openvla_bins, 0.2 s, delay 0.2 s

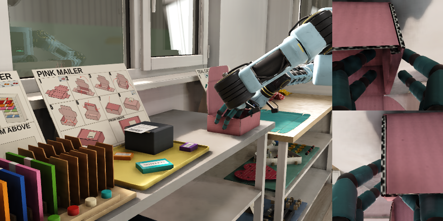R 337 21 1518, -53 68 51, -57 15 -80, 2, tips 19 -8 130, 19 11 131, -19 12 131, -19 -7 129. L 221 48 1343, -45 83 34, -52 6 -85, 32, tips 18 24 131, 19 -24 131, -19 -24 131, -19 24 131. Base. Camera 344, 0 -98 -19

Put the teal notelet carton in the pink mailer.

128 128 128 128 128 128 0 128 128 128 128 128 128 128 128 128 128 128 128 122 127 132 140 126 153 74 128 128 128 128 128 128 128 128 128 128 128 128 128 128 128
